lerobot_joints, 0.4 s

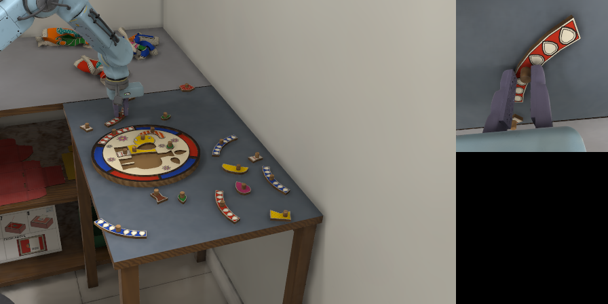R joints -14 50 13 91 -28 48 -70, 586 213 24, -1 -1 -100, -100 -3 1, 18. Torso joints 496. Base. Camera 292 -1278 831, 35 77 -53, 92 -38 6
{"j1.pos": -14.0, "j2.pos": 50.2, "j3.pos": 12.8, "j4.pos": 91.0, "j5.pos": -27.7, "j6.pos": 47.7, "j7.pos": -70.5, "grip.pos": 25, "t1.pos": 496.2, "forward.pos": 0.0, "left.pos": 0.0, "turn_left.pos": 0.0}

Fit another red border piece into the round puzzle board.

{"j1.pos": -14.0, "j2.pos": 50.2, "j3.pos": 12.8, "j4.pos": 91.0, "j5.pos": -27.7, "j6.pos": 47.7, "j7.pos": -70.5, "grip.pos": 2, "t1.pos": 496.1, "forward.pos": 0.0, "left.pos": 0.0, "turn_left.pos": 0.0}
